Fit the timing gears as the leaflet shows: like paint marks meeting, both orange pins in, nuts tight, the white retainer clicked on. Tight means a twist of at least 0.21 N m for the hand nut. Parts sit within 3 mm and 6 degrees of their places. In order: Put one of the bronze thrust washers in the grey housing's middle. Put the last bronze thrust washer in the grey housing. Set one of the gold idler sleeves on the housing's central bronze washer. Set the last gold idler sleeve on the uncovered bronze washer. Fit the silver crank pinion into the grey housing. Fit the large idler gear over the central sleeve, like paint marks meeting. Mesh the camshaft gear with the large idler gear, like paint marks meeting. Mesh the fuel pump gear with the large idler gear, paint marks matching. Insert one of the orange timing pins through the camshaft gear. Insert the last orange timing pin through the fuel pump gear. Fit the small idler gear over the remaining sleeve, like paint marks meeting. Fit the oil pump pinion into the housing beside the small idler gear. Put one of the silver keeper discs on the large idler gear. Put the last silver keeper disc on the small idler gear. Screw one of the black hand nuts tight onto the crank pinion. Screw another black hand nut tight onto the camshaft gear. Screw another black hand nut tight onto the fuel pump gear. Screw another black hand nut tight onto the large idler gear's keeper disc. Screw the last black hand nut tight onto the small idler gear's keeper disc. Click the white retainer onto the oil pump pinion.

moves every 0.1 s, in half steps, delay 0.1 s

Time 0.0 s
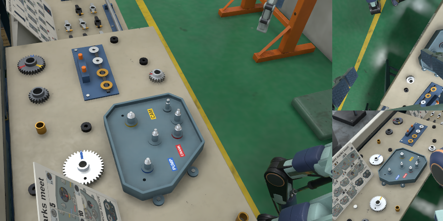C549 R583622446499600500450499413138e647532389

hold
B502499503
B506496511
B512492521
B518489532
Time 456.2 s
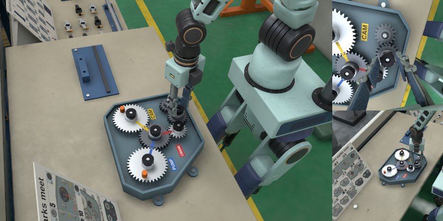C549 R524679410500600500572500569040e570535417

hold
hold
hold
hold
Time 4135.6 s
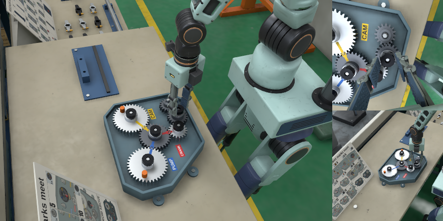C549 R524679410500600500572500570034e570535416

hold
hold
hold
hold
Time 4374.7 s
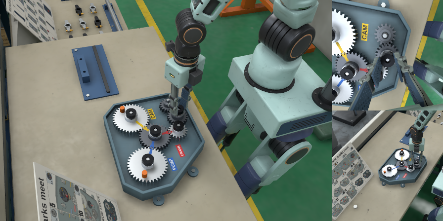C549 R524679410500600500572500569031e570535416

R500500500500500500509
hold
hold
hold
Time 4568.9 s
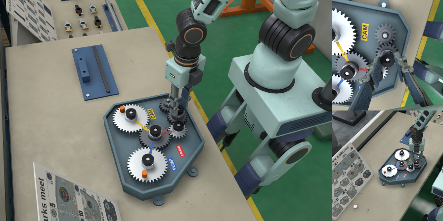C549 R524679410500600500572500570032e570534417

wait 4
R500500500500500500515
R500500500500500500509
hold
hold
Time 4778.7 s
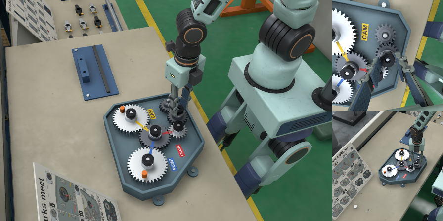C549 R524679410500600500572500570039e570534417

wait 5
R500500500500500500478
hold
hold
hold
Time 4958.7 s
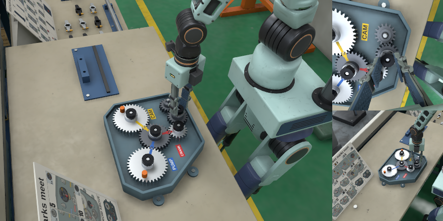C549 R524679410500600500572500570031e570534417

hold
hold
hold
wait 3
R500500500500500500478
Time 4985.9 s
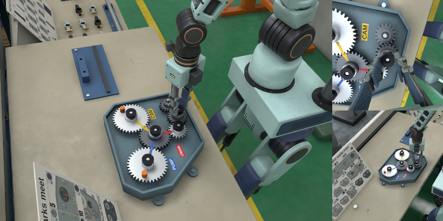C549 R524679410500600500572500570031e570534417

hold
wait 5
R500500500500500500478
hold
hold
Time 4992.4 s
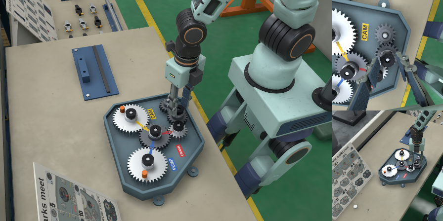C549 R524679410500600500572500570041e570534417

hold
hold
hold
hold
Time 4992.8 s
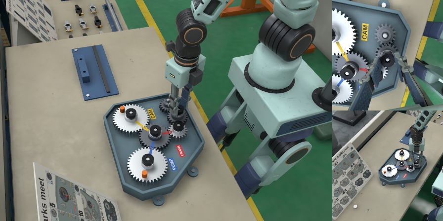C549 R524679410500600500572500570032e570534417

hold
hold
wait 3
R500500500500500500515
R500500500500500500509
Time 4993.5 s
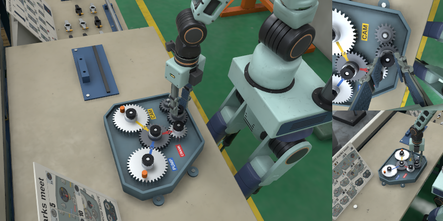C549 R524679410500600500572500570031e570534417

hold
hold
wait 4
R500500500500500500478
hold
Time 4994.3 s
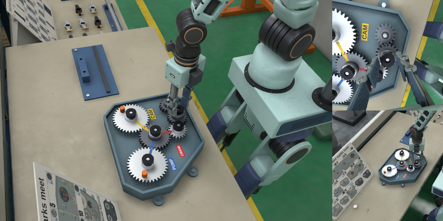C549 R524679410500600500572500570040e570534417

hold
hold
hold
hold
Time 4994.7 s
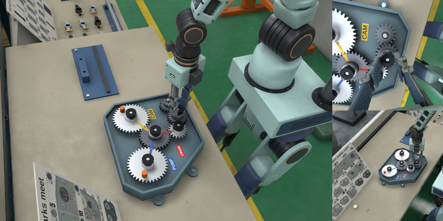C549 R524679410500600500572500570032e570534417

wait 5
R500500500500500500515
R500500500500500500509
hold
hold
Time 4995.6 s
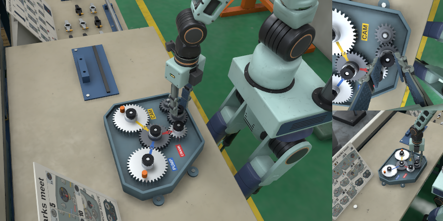C549 R524679410500600500572500570037e570534417

hold
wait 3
R500500500500500500478
hold
hold
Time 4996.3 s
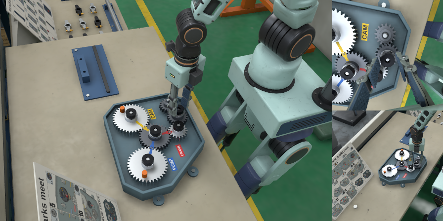C549 R524679410500600500572500570037e570534417

hold
hold
hold
hold
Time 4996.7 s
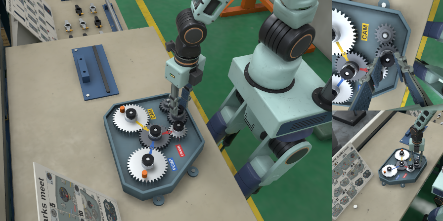C549 R524679410500600500572500570031e570534417

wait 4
R500500500500500500514
R500500500500500500509
hold
hold
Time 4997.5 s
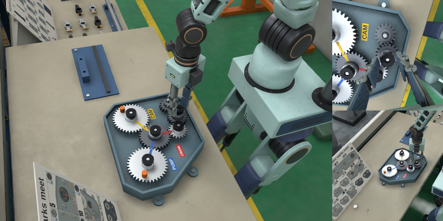C549 R524679410500600500572500570040e570534417

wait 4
R500500500500500500478
hold
hold
hold
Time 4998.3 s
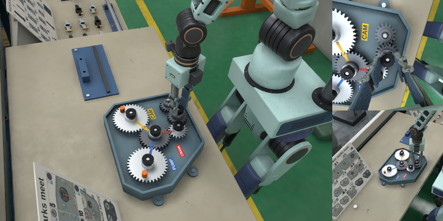C549 R524679410500600500572500570032e570534417

hold
hold
hold
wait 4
R500500500500500500515
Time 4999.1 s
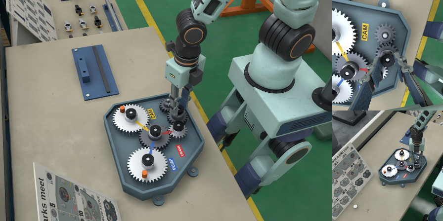C549 R524679410500600500572500570031e570534417

R500500500500500500509
hold
hold
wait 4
R500500500500500500478
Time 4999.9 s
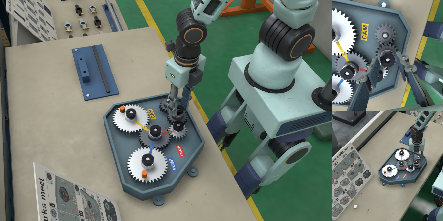C549 R524679410500600500572500570041e570534417

hold
hold
hold
hold
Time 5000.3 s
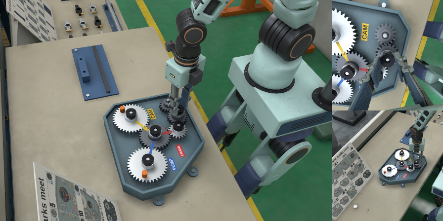C549 R524679410500600500572500570032e570534417

hold
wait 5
R500500500500500500514
R500500500500500500509
hold
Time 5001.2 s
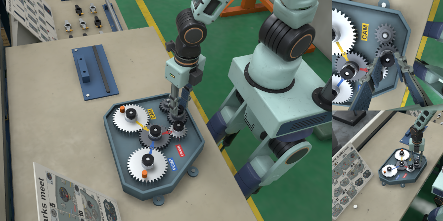C549 R524679410500600500572500570033e570534417

hold
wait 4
R500500500500500500478
hold
hold
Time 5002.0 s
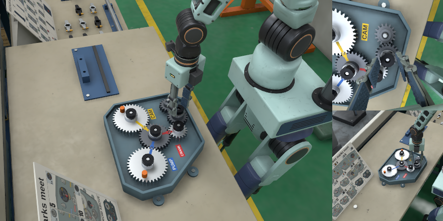C549 R524679410500600500572500570039e570534417

hold
hold
hold
hold
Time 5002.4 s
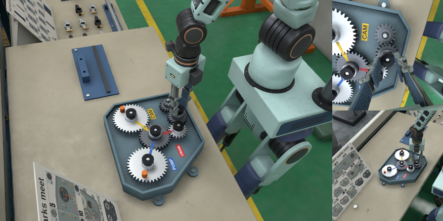C549 R524679410500600500572500570031e570534417

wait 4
R500500500500500500514
R500500500500500500509
hold
hold
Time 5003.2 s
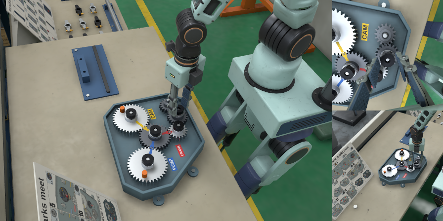C549 R524679410500600500572500570040e570534417

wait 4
R500500500500500500478
hold
hold
hold
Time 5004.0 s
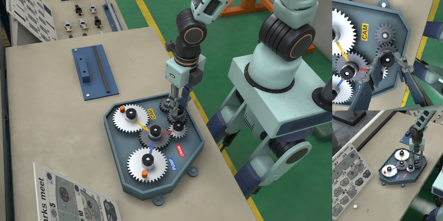C549 R524679410500600500572500570032e570534417

hold
hold
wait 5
R500500500500500500515
R500500500500500500509
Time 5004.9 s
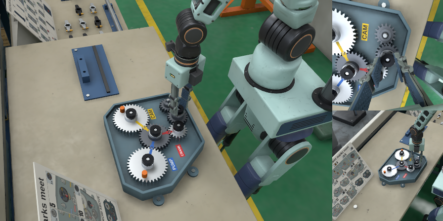C549 R524679410500600500572500570031e570534417

hold
hold
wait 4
R500500500500500500478
hold
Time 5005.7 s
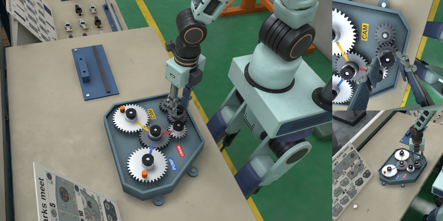C549 R524679410500600500572500570040e570534417

hold
hold
hold
hold
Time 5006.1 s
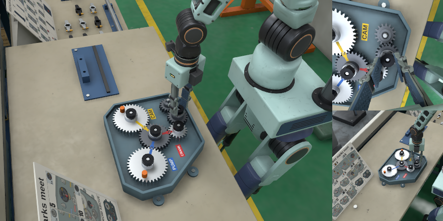C549 R524679410500600500572500570032e570534417

hold
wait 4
R500500500500500500514
R500500500500500500509
hold
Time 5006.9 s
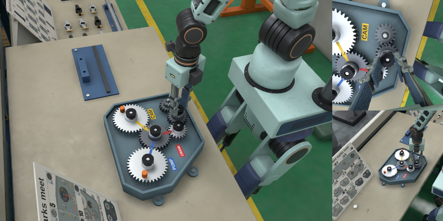C549 R524679410500600500572500570034e570534417

hold
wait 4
R500500500500500500478
hold
hold
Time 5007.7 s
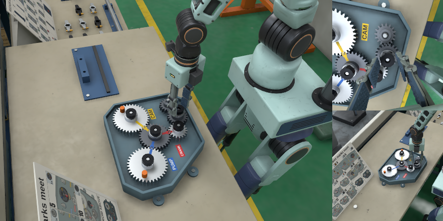C549 R524679410500600500572500570039e570534417

hold
hold
hold
hold
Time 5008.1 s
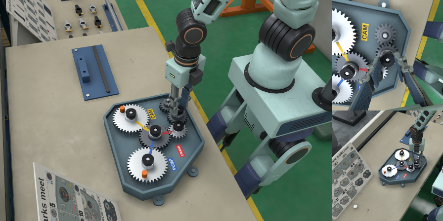C549 R524679410500600500572500570031e570534417

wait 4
R500500500500500500514
R500500500500500500509
hold
hold
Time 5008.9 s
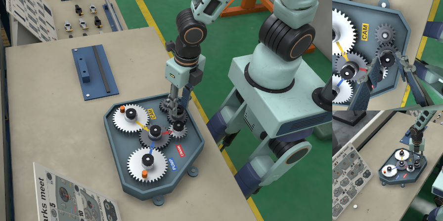C549 R524679410500600500572500570041e570534417

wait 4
R500500500500500500478
hold
hold
hold
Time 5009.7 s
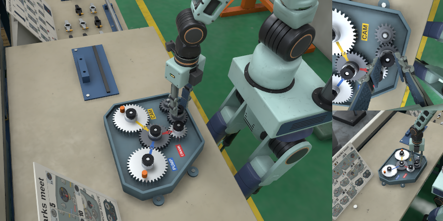C549 R524679410500600500572500570032e570534417

hold
hold
hold
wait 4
R500500500500500500514
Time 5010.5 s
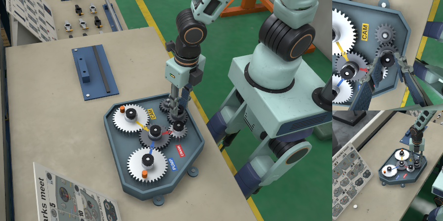C549 R524679410500600500572500570031e570534417

R500500500500500500509
hold
hold
hold
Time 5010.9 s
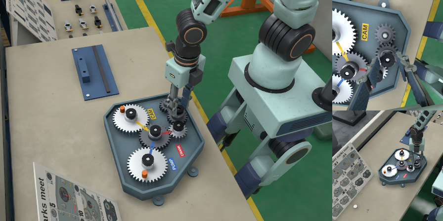C549 R524679410500600500572500570041e570534417

hold
hold
hold
R500500500500500500478
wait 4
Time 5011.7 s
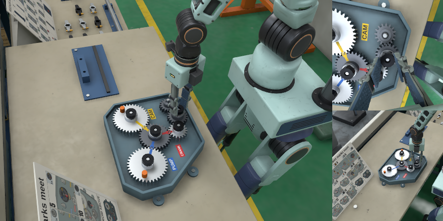C549 R524679410500600500572500570032e570534417

hold
hold
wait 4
R500500500500500500514
R500500500500500500509
